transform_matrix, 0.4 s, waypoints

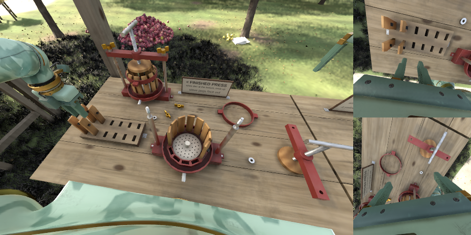R 470 -383 1172, 0 0 -100, -83 -56 0, 110. L 358 415 1011, 0 -1 -100, -3 -100 1, 29. Base. Head 9 54. Camera 137 11 1369, 58 9 -81, 15 -99 0
right matrix: 0.564 -0.826 -0.003 0.470 -0.826 -0.564 0.005 -0.383 -0.005 0.000 -1.000 1.172; gripper: 0.110
left matrix: 0.999 -0.034 -0.001 0.358 -0.034 -0.999 -0.013 0.415 0.000 0.013 -1.000 1.011; gripper: 0.029
base: 0.000 0.000 0.000
head: 0.152 0.941

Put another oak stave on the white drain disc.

right matrix: 0.563 -0.826 -0.007 0.471 -0.826 -0.563 0.006 -0.384 -0.009 0.002 -1.000 1.172
left matrix: 1.000 0.001 0.006 0.366 0.001 -1.000 -0.003 0.457 0.006 0.003 -1.000 0.972
head: 0.149 0.942
